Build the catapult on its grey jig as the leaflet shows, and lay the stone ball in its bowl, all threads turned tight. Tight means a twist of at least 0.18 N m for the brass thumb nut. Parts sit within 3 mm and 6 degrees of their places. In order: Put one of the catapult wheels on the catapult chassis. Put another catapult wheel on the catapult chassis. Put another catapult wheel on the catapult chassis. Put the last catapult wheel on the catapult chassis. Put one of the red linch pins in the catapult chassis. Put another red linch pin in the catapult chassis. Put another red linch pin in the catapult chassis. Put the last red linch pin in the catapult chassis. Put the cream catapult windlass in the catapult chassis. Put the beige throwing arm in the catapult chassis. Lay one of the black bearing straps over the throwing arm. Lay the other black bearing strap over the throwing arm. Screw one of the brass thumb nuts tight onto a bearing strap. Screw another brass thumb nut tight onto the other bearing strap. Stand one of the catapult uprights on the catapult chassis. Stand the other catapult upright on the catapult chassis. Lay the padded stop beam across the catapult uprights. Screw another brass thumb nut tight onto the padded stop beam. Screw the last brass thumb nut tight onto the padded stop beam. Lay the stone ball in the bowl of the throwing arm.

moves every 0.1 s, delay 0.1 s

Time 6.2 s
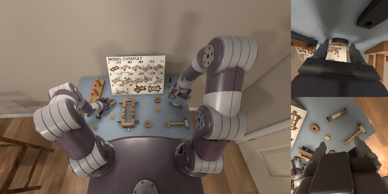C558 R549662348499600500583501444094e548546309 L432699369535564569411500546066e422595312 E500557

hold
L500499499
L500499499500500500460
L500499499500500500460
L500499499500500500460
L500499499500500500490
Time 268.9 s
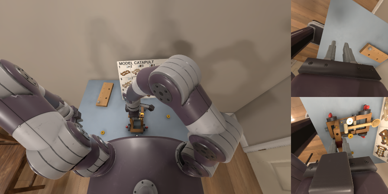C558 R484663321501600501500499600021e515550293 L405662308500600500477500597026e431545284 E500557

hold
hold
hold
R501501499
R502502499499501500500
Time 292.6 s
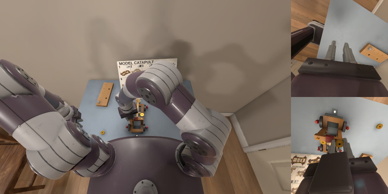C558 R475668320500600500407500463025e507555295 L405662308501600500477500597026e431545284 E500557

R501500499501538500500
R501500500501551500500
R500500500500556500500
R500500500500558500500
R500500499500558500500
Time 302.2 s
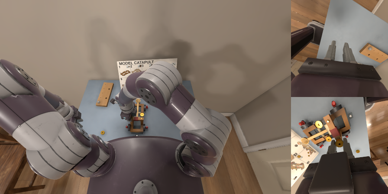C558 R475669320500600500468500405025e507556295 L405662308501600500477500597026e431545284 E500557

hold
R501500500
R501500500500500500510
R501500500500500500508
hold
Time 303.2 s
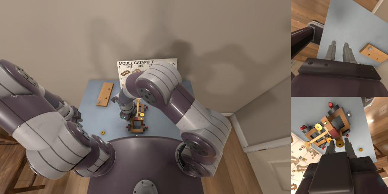C558 R475669320500600500471500404033e507556295 L405662308501600500477500597026e431545284 E500557

R500499500500445500500
R500500500500443501500
R501500499499442501500
R502499499499442500500
R501499500500442500500
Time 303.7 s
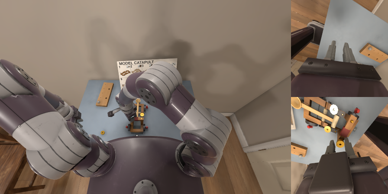C558 R475669320500600500567500426033e507556295 L405662308501600500477500597026e431545284 E500557

R501499500500443500500
R501500499500442500500
R501500499499442500500
R501499499499443500500
R501499500500443501500
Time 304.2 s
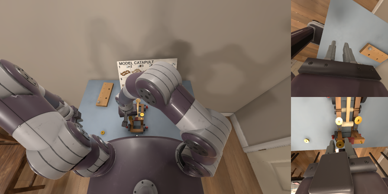C558 R475669320501600500597499525033e507556295 L405662308501600500477500597026e431545284 E500557

R501499500500442501500
R501499499500442500500
R501499499500442500500
R501500499500442500500
R501500500500442500500
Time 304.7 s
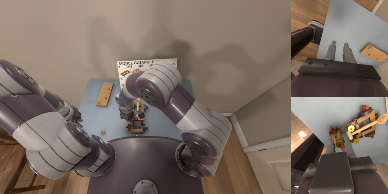C558 R475669320500600500523500597033e507556295 L405662308501600500477500597026e431545284 E500557

R501499500499442500500
R501499500499443500500
R501499499500443501500
R501500499500442501500
R501500499500442500500
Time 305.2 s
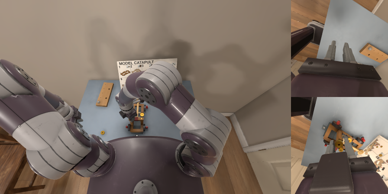C558 R475669320500600500425500566033e507556295 L405662308501600500477500597026e431545283 E500557

R501499500500443500500
R501499500500446501500
R501499499500453501500
R501499499500472500500
R501499499500491500467
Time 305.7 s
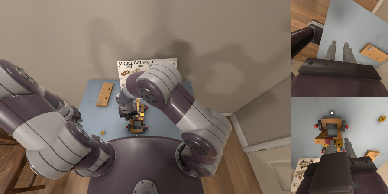C558 R475669320500600500406500466033e507556295 L405662308501600500477500597026e431545284 E500557

hold
hold
hold
hold
hold
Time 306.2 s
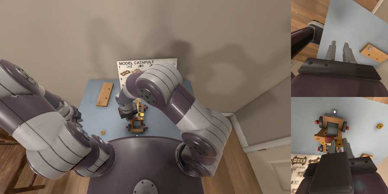C558 R475669320500600500407500463025e507556295 L405662308501600500477500597026e431545284 E500557

R500500500500503500500
R500500500500519500500
R501500500501538500500
R501500499501549500500
R501500499501554500500
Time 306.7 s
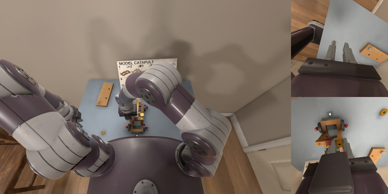C558 R475669321500600500400500501025e507556295 L405662308501600500477500597026e431545284 E500557

R501500499500556500500
R500500500500557500500
R500500500500557500500
R500500499501556500500
R501500499501557500500
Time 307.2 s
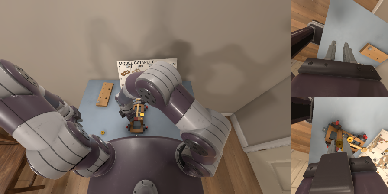C558 R475669321501600500452500588025e507556295 L405662308501600500477500597026e431545284 E500557

R501500500501557501500
R501500500500557501500
R501500500500557500500
R500500500500557500500
R500500499501557500500
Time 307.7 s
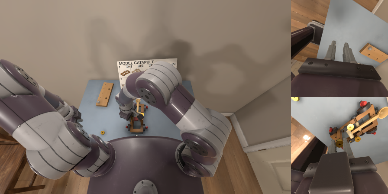C558 R475669320500600500554500584025e507556295 L405662308501600500477500597026e431545284 E500557

R501500499501556500500
R501500499500556500500
R501500500500557500500
R501500500500556500500
R501500500501553501500
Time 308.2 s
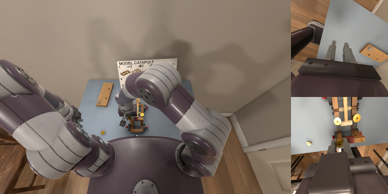C558 R475669320501600500600499494025e507556295 L405662308501600500477500597026e431545284 E500557

R501500499501547500500
R501500499500528500500
R500500499500510500500
hold
hold
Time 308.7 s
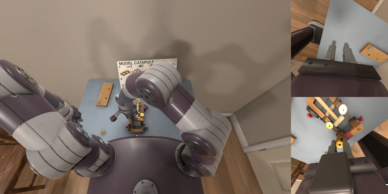C558 R475669320501600500582500443023e507556295 L405662308500600500477500597026e431545284 E500557

R501500500500514501500
R501500500500526500500
R501500500500520500500
hold
hold
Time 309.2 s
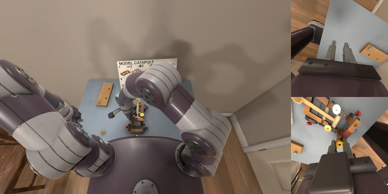C558 R475669321501600500566499425023e507556295 L405662308501600500477500597026e431545284 E500557

R501500499501515500500
R501500499501527500500
R500500500500520500500
R501500500500508500500
hold
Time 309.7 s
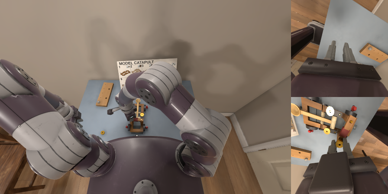C558 R475669321501600500546500411024e507556295 L405662308501600500477500597026e431545284 E500557

hold
R501500500500515500500
R501500500500527500500
R501500499500520500500
hold
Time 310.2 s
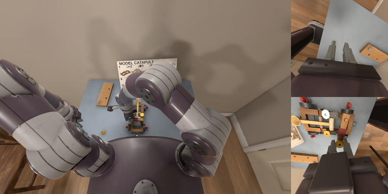C558 R475669321501600500524500403025e507556295 L405662308501600500477500597026e431545284 E500557

hold
R500500500500501500510
R500500500500501501509
hold
R502499499
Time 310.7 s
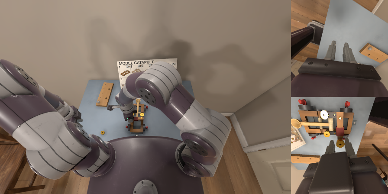C558 R475669320500600500522500402034e507556295 L405662308501600500477500597026e431545284 E500557

hold
hold
hold
R500495500 L505504499500498500515
R500491500 L510511499500496500500
R501487499 L517521499500492501500
